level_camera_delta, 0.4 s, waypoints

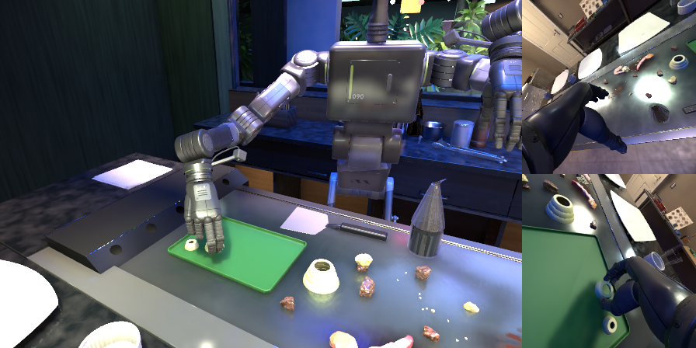R -120 438 631, 0 100 0, 25 0 -97, 32, tips 15 23 124, 23 70 125, 6 70 125, -10 41 61, -21 40 55. L 444 197 625, 0 100 0, 29 0 96, 96, tips 15 12 123, 21 -106 124, 4 -106 125, -13 -107 122, -28 -104 102. Base. Camera 1296, -1 40 92, 100 3 0

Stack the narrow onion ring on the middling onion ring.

R566469474500501500485t500504499i499497499m500497499r500501499l500501499 L500500500500500500500 B500500500
